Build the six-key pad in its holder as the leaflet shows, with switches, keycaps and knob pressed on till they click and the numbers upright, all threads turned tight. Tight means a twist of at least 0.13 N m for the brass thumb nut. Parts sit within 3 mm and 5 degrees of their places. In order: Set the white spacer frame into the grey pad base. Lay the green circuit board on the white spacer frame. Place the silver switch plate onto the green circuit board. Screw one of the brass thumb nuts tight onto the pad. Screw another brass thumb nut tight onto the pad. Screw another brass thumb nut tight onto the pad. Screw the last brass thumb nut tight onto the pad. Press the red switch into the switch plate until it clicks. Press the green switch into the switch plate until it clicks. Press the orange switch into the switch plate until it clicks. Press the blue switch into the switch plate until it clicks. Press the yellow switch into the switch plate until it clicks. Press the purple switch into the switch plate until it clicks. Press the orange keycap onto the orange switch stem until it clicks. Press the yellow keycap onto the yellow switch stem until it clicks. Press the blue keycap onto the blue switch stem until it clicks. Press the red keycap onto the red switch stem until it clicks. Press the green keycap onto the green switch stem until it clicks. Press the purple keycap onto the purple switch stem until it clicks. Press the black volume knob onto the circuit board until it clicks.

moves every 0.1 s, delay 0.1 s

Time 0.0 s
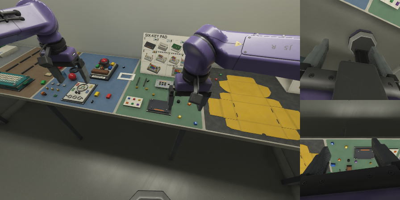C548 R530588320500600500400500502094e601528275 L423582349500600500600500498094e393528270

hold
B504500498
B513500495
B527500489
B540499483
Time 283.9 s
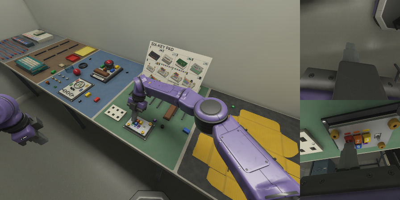C548 R477649345477591465585501447000e546580306 L391624304500600501563500422000e368588226

hold
hold
hold
R500501500
R503491501
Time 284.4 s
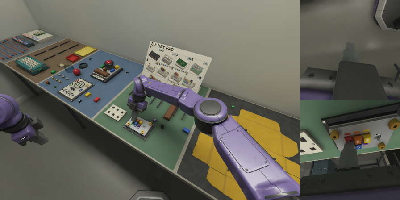C548 R477649345477591465585501447000e546580306 L391624304500600501563500422000e368589226

R513482503
R528474505500497500500
R551475507501482500500
R570482510502465500500
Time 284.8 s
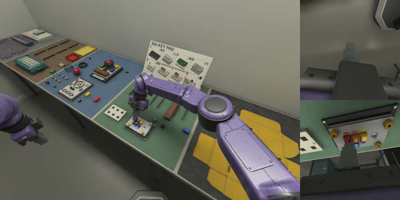C548 R482644345478591464586500449000e553575306 L391624303500600500563500422000e368588225

R583490514503455500500
R589495516503453500500
R591498517502454500500
R593499516502455500500
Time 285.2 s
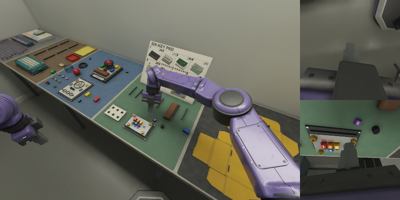C548 R507640350495592462600502491000e562569307 L391624303500600500563500422000e368588225

R593499516502456500500
R593499518503457500500
R593500519503457499500
R593500519503457499510
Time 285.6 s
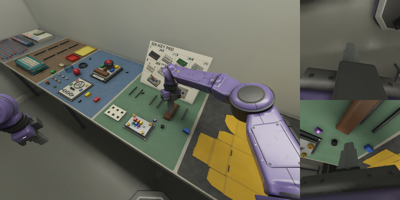C548 R535640355512593466593502538000e573564305 L391624303500600500563500422000e368588225

R592500519502457500507
R591500519502457501500
R590500519501457502505
R589500519501457502509
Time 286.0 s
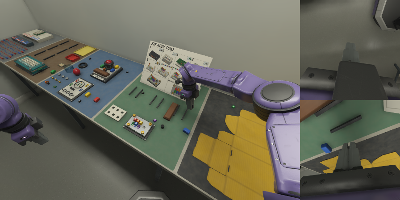C548 R564640361524594478565501576007e586560301 L391624303500600500563500422000e368588225

R589500519500457502500
R588500519500457502504
R588500519500458502500
R588500520501457502506
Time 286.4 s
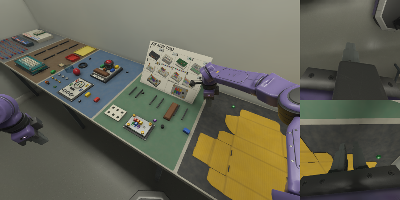C548 R589640367529595489530502595017e595560297 L391624303500600500563500422000e368588225

R587501519501455503500
R585502519501454503503
R576504517501457502500
R565507514501464502500
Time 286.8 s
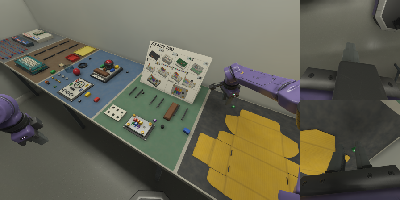C548 R619641374526596505476501597026e607564290 L391624303500600500563500422000e368588225

R550511511501476501500
R536514508
R520511505
hold
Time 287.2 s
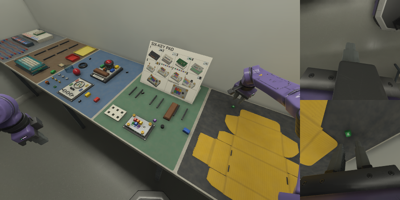C548 R635644377522597512452500588026e607570291 L391624303500600500563500422000e368588225

R503502501
hold
hold
hold
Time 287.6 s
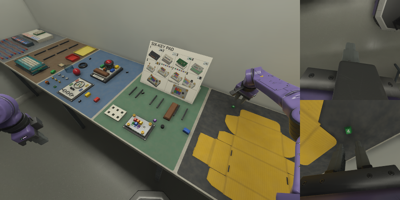C548 R637645378523597513451500587026e607571291 L391624303500600500563500422000e368588225

R500509500503499495500
R499517500506499490500
R498522500507498487500
R497522500507498488500
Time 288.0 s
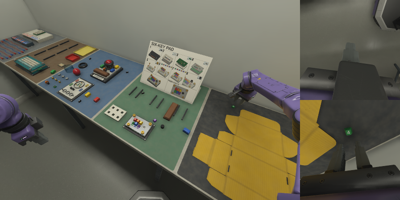C548 R637649378530594517450500587026e609570290 L391624303500600500563500422000e368588225

R498521500505499492500
R499519500
R500514500
hold
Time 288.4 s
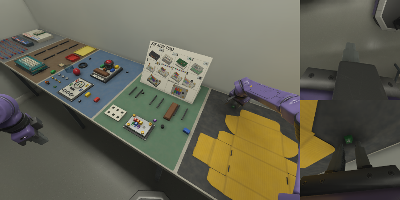C548 R636655378537591521450500586026e609572289 L391624303500600500563500422000e368588225

R500503499
R500500499500500500494
hold
R500500500
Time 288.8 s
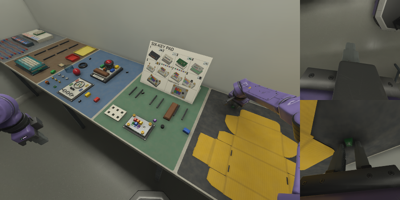C548 R636656377537591521450500586020e609572289 L391624303500600500563500422000e368588225

hold
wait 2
R500500500500500500491
hold
hold
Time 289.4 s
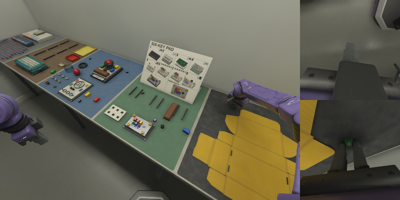C548 R636656378537591521450500586015e609572289 L391624303500600500563500422000e368588225

hold
R500500500500500500496
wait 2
R499489500
R497478499
R485465496500502500500
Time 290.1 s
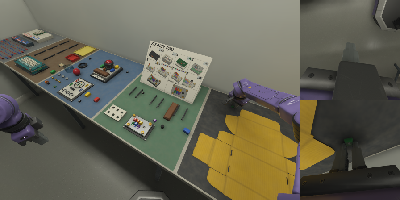C548 R636654377537591521450500586015e609571289 L391624303500600500563500422000e368588225

R469459492500506500500
R448463487500521500500
R433472482500536500500
R422483479499545500500
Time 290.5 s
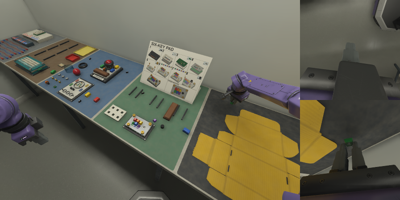C548 R623642375539591516465499594015e608561289 L391624303500600500563500422000e368588225

R416491477499547500500
R413496476499546500500
R412499476499544500500
R411500476499543500500
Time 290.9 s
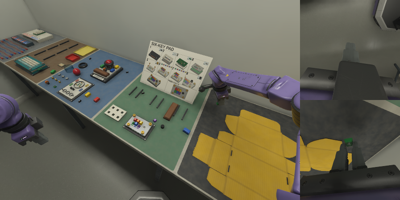C548 R597640367542591495514499599015e596558296 L391624303500600500563500422000e368588225

R410501476499543500500
R409501477500543500500
R409501477500543500500
R410500477500542500500
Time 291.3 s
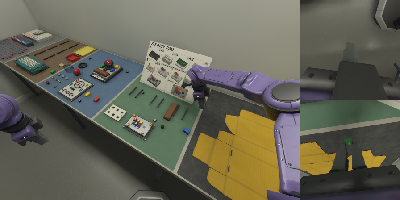C548 R569640360535591476557499582015e583560302 L391624303500600500563500422000e368588225

R410500477500542501500
R409500478499542501500
R409500479499542501500
R409500480499542501500
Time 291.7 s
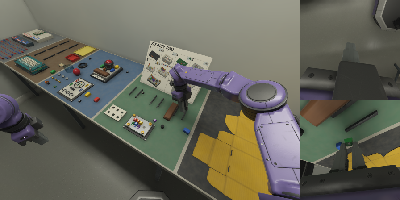C548 R540640353520591463588500548015e571564306 L391624303500600500563500422000e368588225

R409500480500542500500
R409500481500542500500
R409500481500543500500
R409501482500545501500
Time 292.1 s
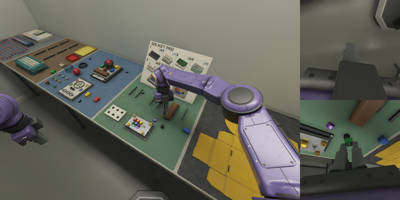C548 R515640348505591458599499510015e563568307 L391624303500600500563500422000e368588225

R410502483500546501500
R418504485500543501500
R429505487500537501500
R446509491501526501500
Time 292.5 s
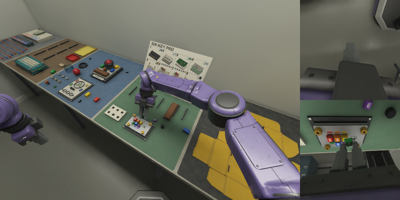C548 R487641342485591460593499463014e555574307 L391624303500600500563500422000e368588225

R461511494
R477510497
hold
hold
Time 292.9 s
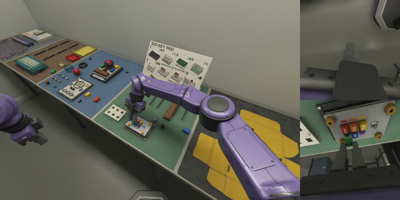C548 R475644340478591464585500448014e550578306 L391624303500600500563500422000e368588225

hold
hold
R500505500
R500510500500501500500
R501513500
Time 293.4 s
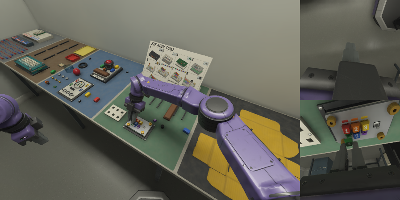C548 R474645340478591464585500447014e549579306 L391624303500600500563500422000e368588225

R501513500
hold
R500505500
hold
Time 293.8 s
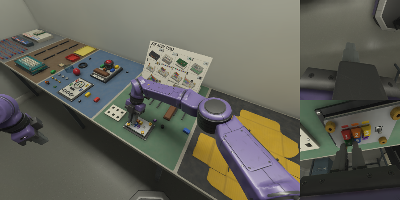C548 R475649340477591464585500447014e549581306 L391624303500600500563500422000e368588225

hold
hold
R500500500500500500510
R500500500500500500505
hold
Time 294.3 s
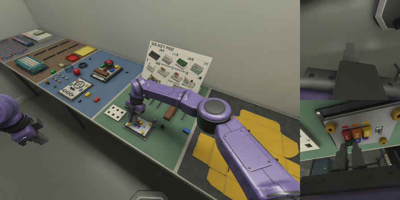C548 R474648340477591464585500447023e548581306 L391624303500600500563500422000e368588225

hold
R501497500
R500490499500499500500
R500488499
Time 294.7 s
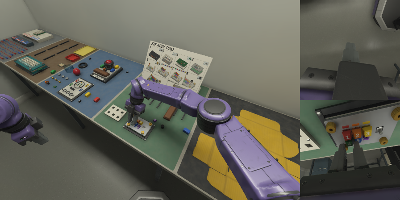C548 R475648340478591464585500447019e549580306 L391624303500600500563500422000e368588225

hold
R500496500500499500481
R500500500
R500505500
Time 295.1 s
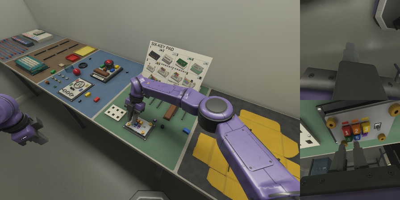C548 R474646340478591464585500448000e549579306 L391624303500600500563500422000e368588225

R500512500
R500516500
R501516500
R501513500
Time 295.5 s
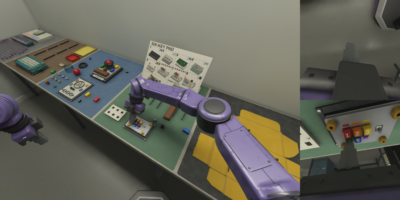C548 R474648340478591464585500448000e548581306 L391624303500600500563500422000e368588225

hold
hold
hold
R501502500
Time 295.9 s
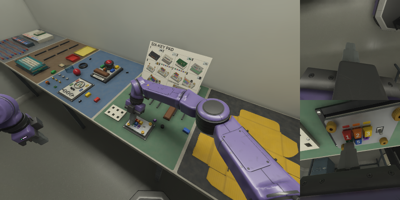C548 R474649341478591464585501448000e547581306 L391624304500600501563500422000e368589226

R502493500
R509482502500501499500
R520473505501503499510
R540474509505510497507
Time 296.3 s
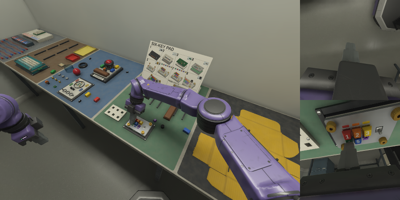C548 R476646340478591464585500448000e551578306 L391624303500600500563500422000e368588224

R558482514508516494516
R566494516510520492500
R565503516509520492500
R550511512507514494500
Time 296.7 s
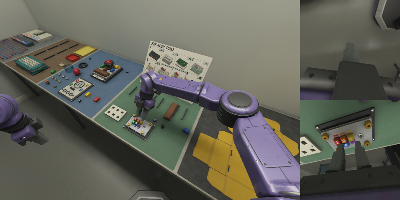C548 R492641345479595476575500434026e571572307 L391624303500600500563500422000e368588225

R534515508
R518513504
R509508502500501499500
hold
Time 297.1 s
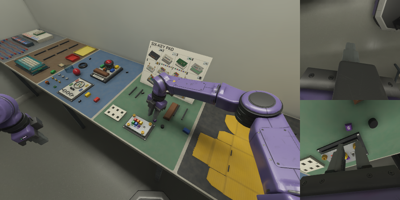C548 R503645348481597482569501428026e577573305 L391624303500600500563500422000e368588225

R501501500
hold
hold
R501508500496499504500
R501516501492498508500
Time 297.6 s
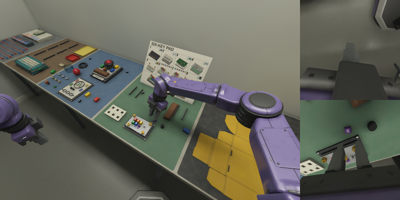C548 R504646348481597482569500427026e577573305 L391624303500600500563500422000e368588225

R502522501490498511500
R502522502490498510500
R502521501
R501519500
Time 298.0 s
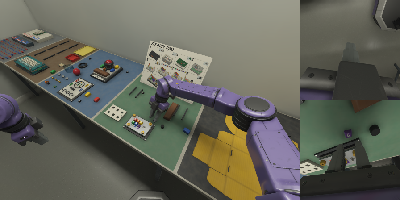C548 R504652348472592472570500429026e576580305 L391624303500600500563500422000e368588225

R500513499
R500507500500500501500
hold
R501501500500500500495
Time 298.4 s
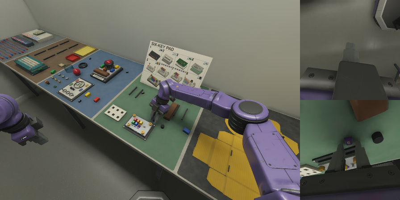C548 R504656348470591470571500429026e576582305 L391624303500600500563500422000e368588225

R500500500500500500500
R500500500
hold
R500500500500500500491
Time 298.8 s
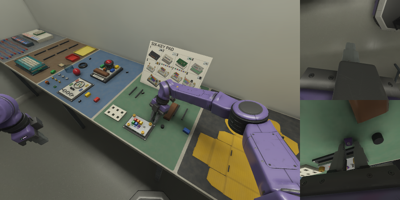C548 R504656348470591470571500429021e576582305 L391624303500600500563500422000e368588225

hold
R500500500500500500496
hold
hold
R500491500
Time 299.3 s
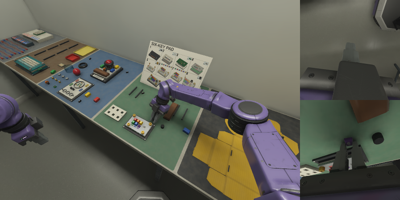C548 R504656348470591470571500429014e575582305 L391624303500600500563500422000e368588225

R499482499
R495468497
R487460492500499500500
R472461484500493500500
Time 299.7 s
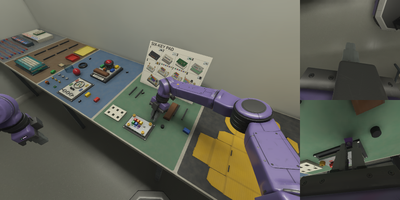C548 R504650348470591470570500429014e576580305 L391624303500600500563500422000e368588225

R458469475500485500500
R451484470500481500500
R452496471500481500500
R462506477500486500500
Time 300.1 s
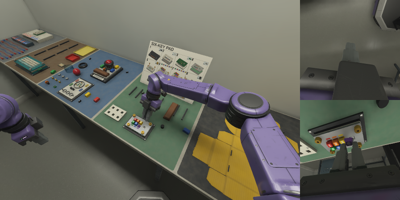C548 R490641339476591466582500442014e568575307 L391624303500600500563500422000e368588225

R474511484
R486510492
hold
hold
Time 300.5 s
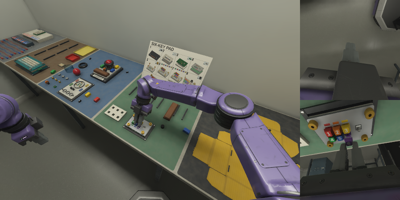C548 R483644335478591464585500448014e562576307 L391624303500600500563500422000e368588225

hold
hold
R500505499
R501510499499499500500
R501513499
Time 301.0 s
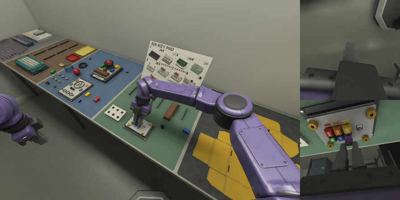C548 R483645335478591464585500448014e561577307 L391624303500600500563500422000e368588225

R500513500
hold
R500505500
hold
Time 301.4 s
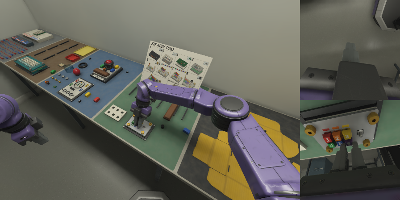C548 R483648335478590463586500449014e560579307 L391624303500600500563500422000e368588225

hold
hold
R500500500500500500510
R500500500500500500505
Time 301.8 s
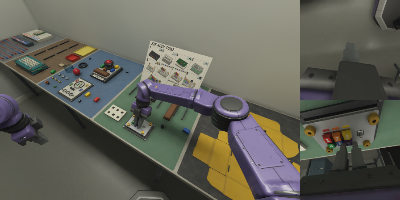C548 R483648335478590463586500449023e560579307 L391624303500600500563500422000e368588225

R500499500
R500494500
R500489499500501500500
R500489499
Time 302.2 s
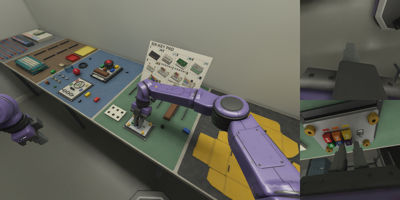C548 R483647335478591463586500449019e561578307 L391624303500600500563500422000e368588225

R500493499500501500481
R500499500
R500503500
R500509500
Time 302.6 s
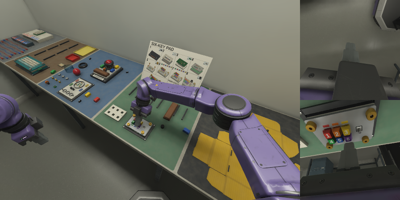C548 R483646335478591464585500448000e561577307 L391624303500600500563500422000e368588225

R500515500
R500516500
R500515500
hold
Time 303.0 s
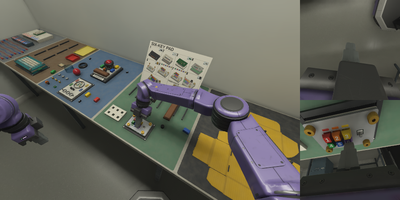C548 R482648335478590464585500448000e560579307 L391624303500600500563500422000e368588225

hold
hold
hold
hold
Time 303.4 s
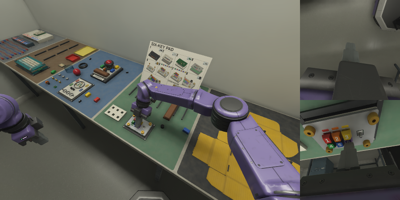C548 R482649336478590464585500448000e560580308 L391624304500600501563500422000e368588226

R500502500
R502492500
R512481501502498499500
R525473502506496497510
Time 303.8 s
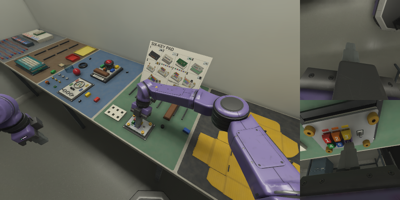C548 R483647335478591464585500448000e562578307 L391624303500600500563500422000e368588224

R549475504515490493508
R568485506524485489520
R576496508529481487500
R573504509529481487500
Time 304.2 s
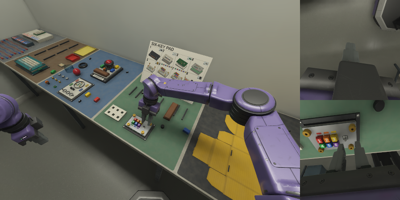C548 R501641337491598482592502460030e576567306 L391624303500600500563500422000e368588225

R557511506521486490500
R539515503
R522513501
hold
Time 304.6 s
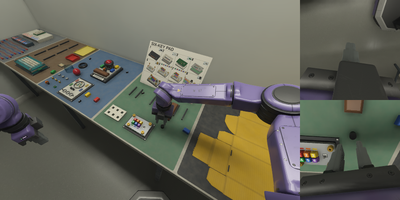C548 R516645339500600500596500471030e586563302 L391624303500600500563500422000e368588225

hold
R501501500500499500500
hold
hold
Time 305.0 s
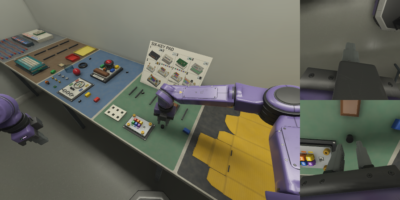C548 R517646339500600500596500472030e587564302 L391624303500600500563500422000e368588225

R500502500500492500500
R500503501500482500500
R500506501500468500500
R500508502500457500500
